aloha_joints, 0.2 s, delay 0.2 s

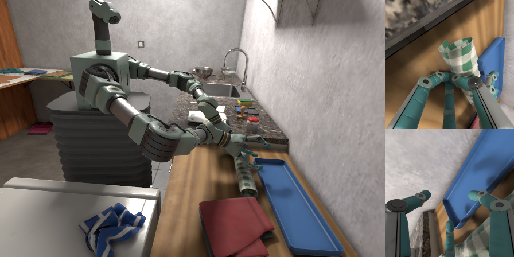R joints 70 51 -91 105 22 -75 -65, 672 -318 81, 92 -17 -36, -35 6 -93, 83, tips 0 -50 147, 43 25 147, -43 25 147. L joints 81 -5 -98 73 -143 67 61, 594 -187 22, 47 -33 -82, 85 -8 52, 0, tips 0 4 145, 5 -4 146, -5 -4 146. Torso joints 350. Base. Camera 297 -1001 512, 13 90 -41, 99 -11 6
[1.419, -0.084, -1.705, 1.275, -2.498, 1.170, 1.064, 0.00, 0.000, 0.004, 0.145, 0.005, -0.004, 0.146, -0.005, -0.004, 0.146, 1.220, 0.896, -1.587, 1.840, 0.376, -1.314, -1.133, 0.59, 0.000, -0.050, 0.147, 0.043, 0.025, 0.147, -0.043, 0.025, 0.147, 0.350, 0.000, 0.000, 0.000]

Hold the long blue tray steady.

[1.417, -0.084, -1.706, 1.274, -2.498, 1.169, 1.064, 0.00, 0.000, 0.001, 0.143, -0.002, 0.000, 0.143, 0.001, -0.001, 0.142, 1.440, 0.901, -1.636, 1.849, 0.991, -1.369, -1.368, 0.61, 0.000, -0.051, 0.147, 0.044, 0.026, 0.147, -0.044, 0.026, 0.147, 0.351, 0.000, 0.000, 0.000]
